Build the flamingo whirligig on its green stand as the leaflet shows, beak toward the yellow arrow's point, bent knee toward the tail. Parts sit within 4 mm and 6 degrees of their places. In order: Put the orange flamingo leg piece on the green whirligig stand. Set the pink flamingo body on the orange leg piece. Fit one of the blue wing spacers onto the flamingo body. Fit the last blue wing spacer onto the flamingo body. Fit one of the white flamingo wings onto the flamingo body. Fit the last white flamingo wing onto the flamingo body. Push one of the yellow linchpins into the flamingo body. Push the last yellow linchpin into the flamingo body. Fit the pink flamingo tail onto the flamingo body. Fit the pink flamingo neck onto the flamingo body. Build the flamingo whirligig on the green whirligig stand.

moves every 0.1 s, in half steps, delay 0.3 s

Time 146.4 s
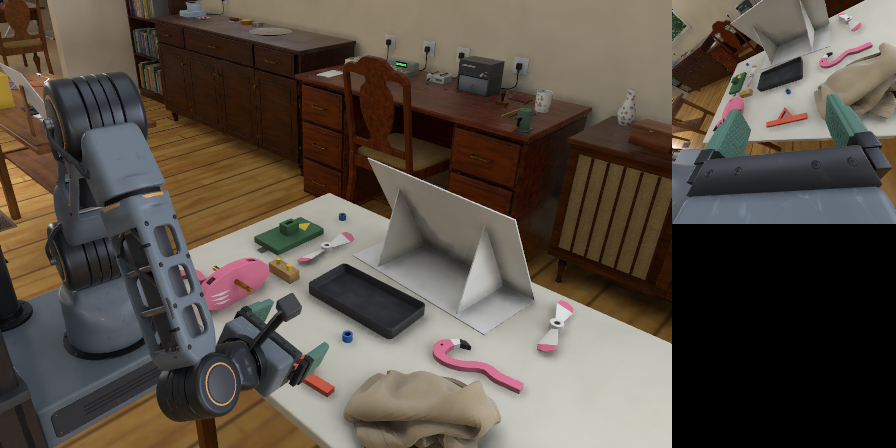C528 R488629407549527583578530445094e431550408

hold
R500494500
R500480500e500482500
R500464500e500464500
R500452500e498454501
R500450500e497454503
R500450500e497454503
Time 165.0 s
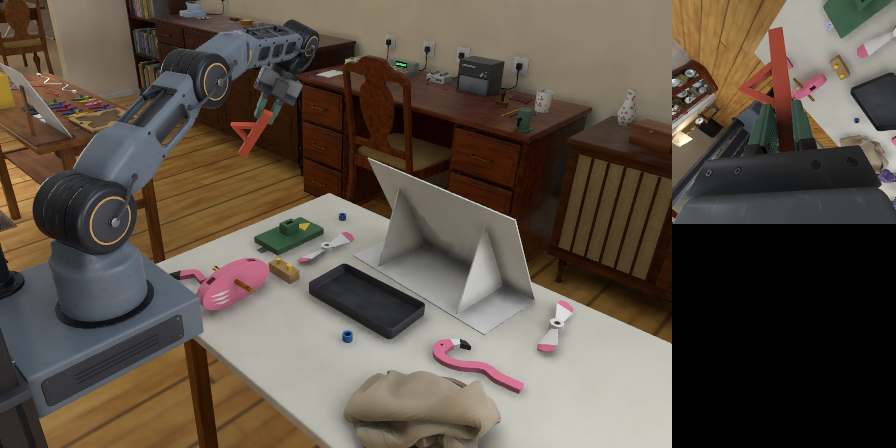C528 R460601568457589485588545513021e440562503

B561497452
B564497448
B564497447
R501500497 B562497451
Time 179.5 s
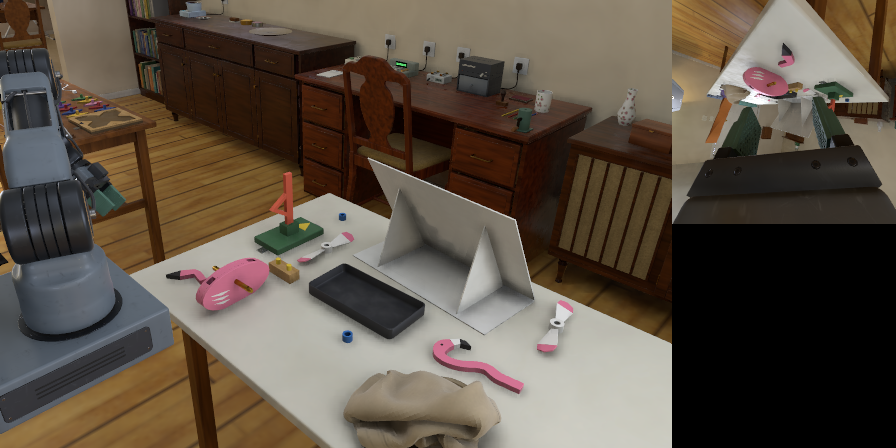C528 R372650546569570481497530595065e365561497

R530502489479470495500
R530502489480468497500
R530500489478468497500
R530500489478470497500
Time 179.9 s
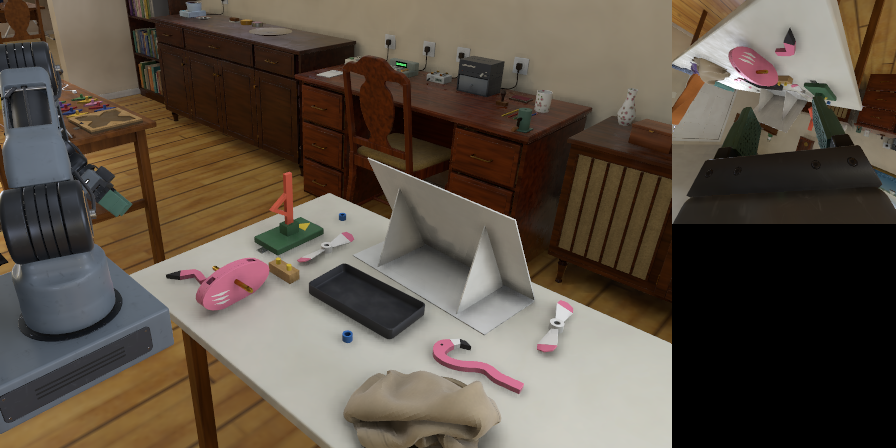C528 R379650543575565487477544587065e366558495

R530502489479470495500
R531500491480468497500
R529500492478468497500
R529500492478470497500
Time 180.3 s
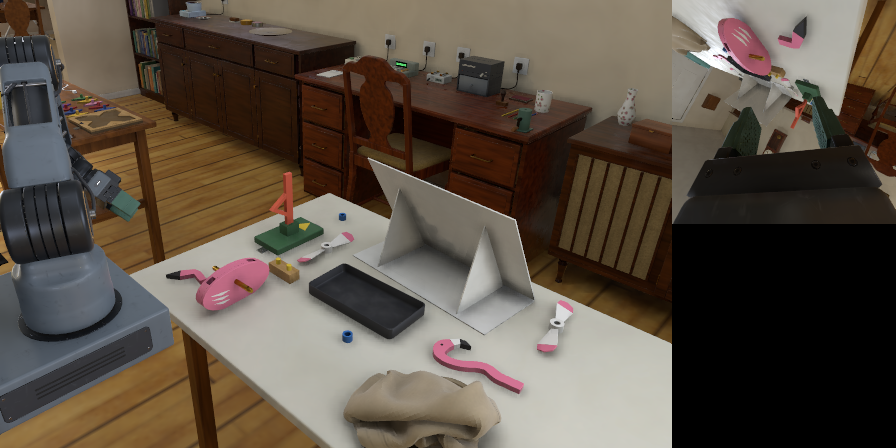C528 R385650541578562495459557571065e368555494

R529500492477470496500
R529500492479468495500
R529500492479468495500
R527500492478470497500
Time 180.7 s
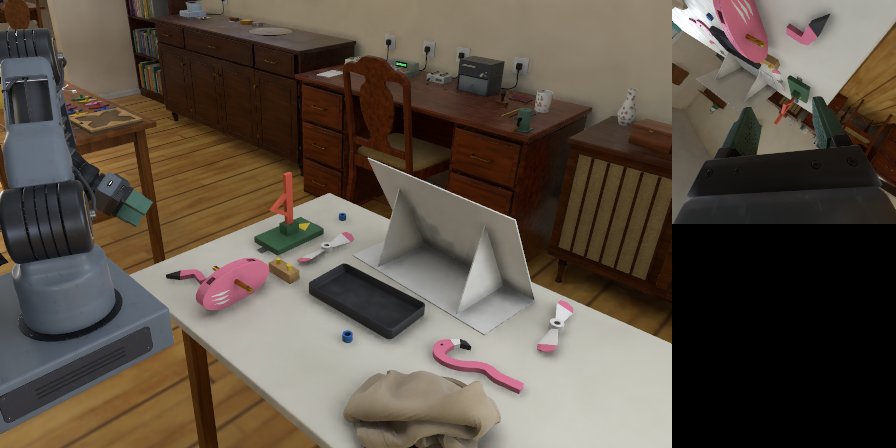C528 R391650539580560504447568551065e370552492

R527500492478470497500
R527500492477470496500
R527500492477470496500
R527502492477470496500
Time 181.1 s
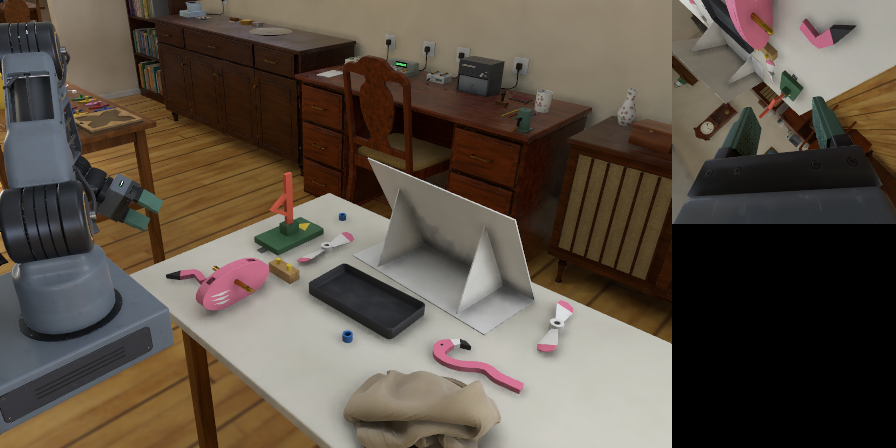C528 R397651538580559513440575526065e373549491

R525502493478470497500
R525502493478470497500
R525500493477468496500
R524502491480472497500
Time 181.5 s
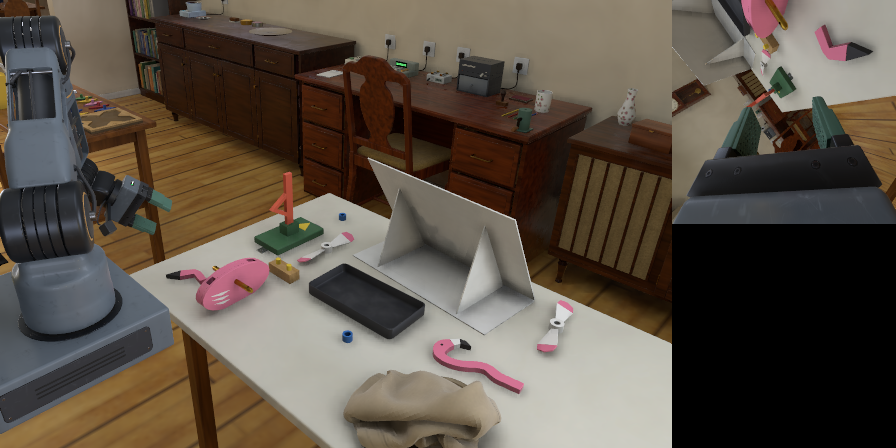C528 R403651536578559521439580499065e376546489

R515502495487482498500
hold
hold
hold
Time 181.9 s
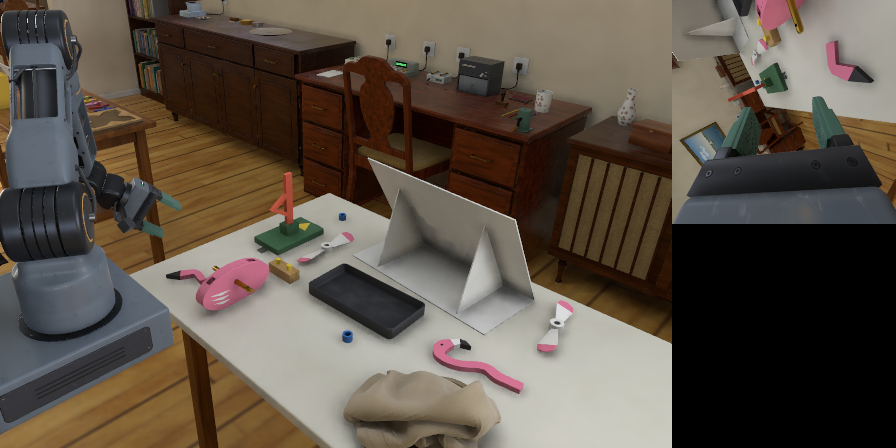C528 R408651534574562527444579475065e380544488

R509500497491488499500
R519502493482476496500
R524504489477470496500
R524504489478470497500
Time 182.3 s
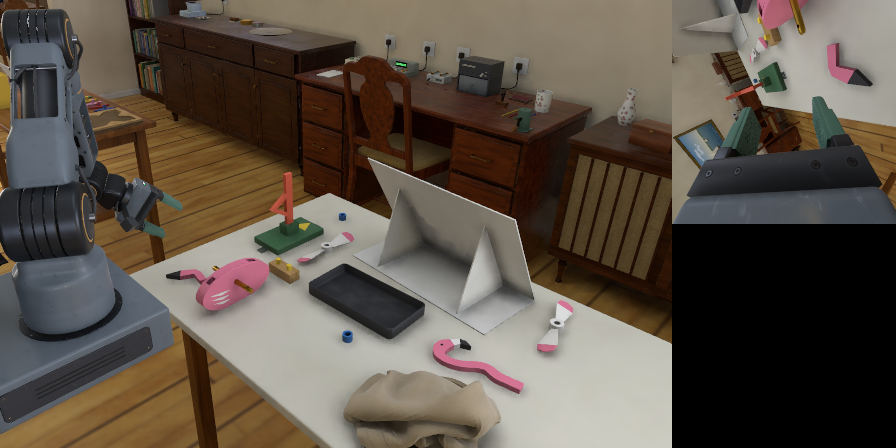C528 R408651534573562528445578472065e380543487

R522504490478470497500
R524504489478468497500
R522504490478468497500
R523504487477470496500
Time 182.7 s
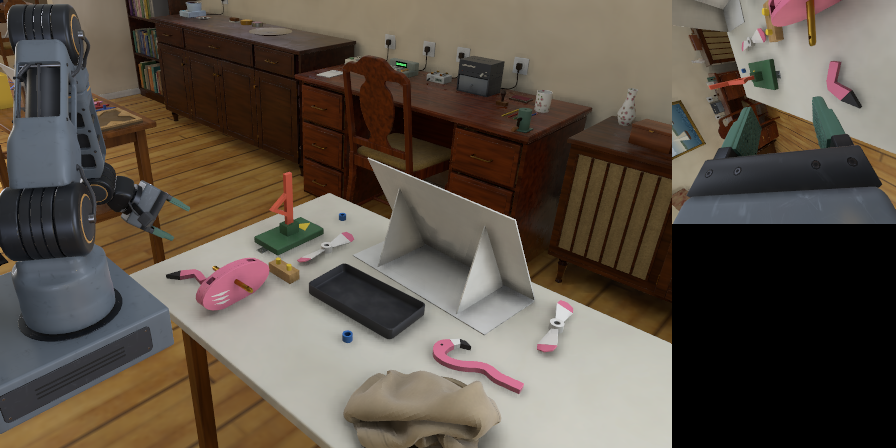C528 R413652533569565533455573449065e384541486

R522504485477470496500
R523504487478470497500
R523506487478470497500
R522506485478468497500
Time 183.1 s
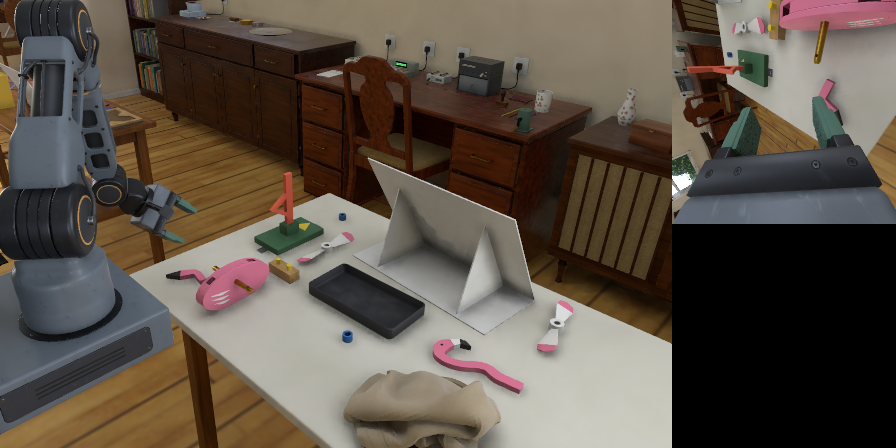C528 R418653530562569537471564429065e389539484

R522506485477468496500
R522504485480470497500
R522504485480468497500
R524506483478468497500
